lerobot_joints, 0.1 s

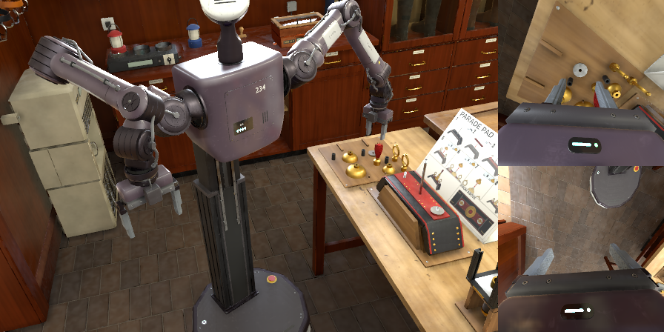R joints 28 136 -15 133 -73 42 122, 284 -393 408, 0 0 -100, 0 100 0, 110. L joints 35 117 -109 89 -20 23 -10, 49 675 102, 0 0 -100, 99 11 0, 57. Torso joints 835. Base. Camera 1049 -622 1061, -69 45 -57, 59 81 -7
{"right_j1.pos": 27.8, "right_j2.pos": 135.9, "right_j3.pos": -15.0, "right_j4.pos": 133.3, "right_j5.pos": -72.6, "right_j6.pos": 41.6, "right_j7.pos": 122.2, "right_grip.pos": 100, "left_j1.pos": 35.5, "left_j2.pos": 116.7, "left_j3.pos": -108.7, "left_j4.pos": 88.7, "left_j5.pos": -19.8, "left_j6.pos": 22.9, "left_j7.pos": -10.3, "left_grip.pos": 52, "t1.pos": 834.7, "forward.pos": 0.0, "left.pos": 0.0, "turn_left.pos": 0.0}

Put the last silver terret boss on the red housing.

{"right_j1.pos": 27.8, "right_j2.pos": 135.9, "right_j3.pos": -15.0, "right_j4.pos": 133.3, "right_j5.pos": -72.6, "right_j6.pos": 41.5, "right_j7.pos": 122.2, "right_grip.pos": 100, "left_j1.pos": 36.8, "left_j2.pos": 112.9, "left_j3.pos": -112.3, "left_j4.pos": 86.1, "left_j5.pos": -16.8, "left_j6.pos": 21.7, "left_j7.pos": -8.9, "left_grip.pos": 52, "t1.pos": 834.8, "forward.pos": 0.0, "left.pos": 0.1, "turn_left.pos": 0.0}
